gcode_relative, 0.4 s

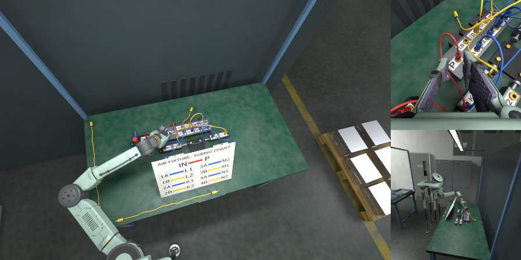R 783 -288 114, 50 -54 -68, -75 -66 -3, 27. Base. Camera 294 -223 1189, 39 -19 -90, -28 -96 8

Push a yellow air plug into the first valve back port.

G91 G1 X37.2 Y5.1 Z18.9 A-0.7 B-8.8 C0.6 S26.9
